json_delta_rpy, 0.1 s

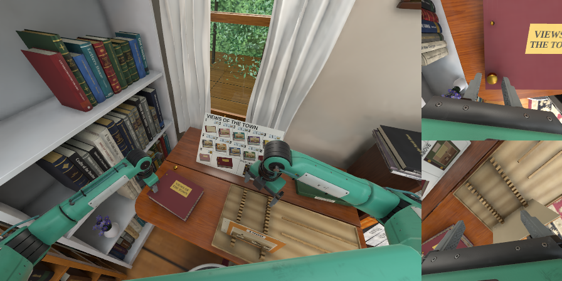R 401 -201 223, 1 0 -100, -84 -54 -1, 110. L 539 247 76, -1 0 -100, -72 -70 1, 40. Base. Head -6 45. Camera 138 20 776, 70 -9 -71, -10 -99 2

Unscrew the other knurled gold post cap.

{"left": {"position": {"x": 0.7, "y": 0.8, "z": -4.6}}}
